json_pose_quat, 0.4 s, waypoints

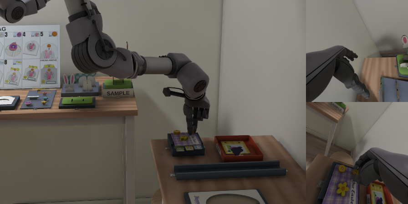R 419 -359 50, -2 0 -100, 82 57 -1, 12, tips 15 34 123, 22 63 125, 5 61 125, -12 42 57, -28 39 52. L 593 424 282, 0 0 -100, -100 0 0, 96, tips 15 12 123, 26 -105 124, 5 -106 125, -16 -106 122, -40 -102 103. Base. Camera -656 -1325 609, 65 69 -31, 73 -68 0
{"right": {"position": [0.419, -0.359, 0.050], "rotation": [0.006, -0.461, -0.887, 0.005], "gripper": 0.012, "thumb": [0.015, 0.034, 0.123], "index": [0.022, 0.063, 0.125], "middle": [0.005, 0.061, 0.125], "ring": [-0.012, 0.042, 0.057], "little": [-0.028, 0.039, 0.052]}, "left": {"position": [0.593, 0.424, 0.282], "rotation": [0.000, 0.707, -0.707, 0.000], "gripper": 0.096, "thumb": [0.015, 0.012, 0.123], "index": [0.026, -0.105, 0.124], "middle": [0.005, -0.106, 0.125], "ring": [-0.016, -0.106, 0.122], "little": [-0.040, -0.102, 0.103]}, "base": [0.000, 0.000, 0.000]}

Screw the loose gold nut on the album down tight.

{"right": {"position": [0.419, -0.357, 0.049], "rotation": [0.003, -0.779, -0.626, 0.004], "gripper": 0.000, "thumb": [0.016, 0.045, 0.120], "index": [0.021, 0.057, 0.123], "middle": [0.005, 0.054, 0.123], "ring": [-0.012, 0.042, 0.056], "little": [-0.027, 0.040, 0.051]}, "left": {"position": [0.593, 0.425, 0.282]}}
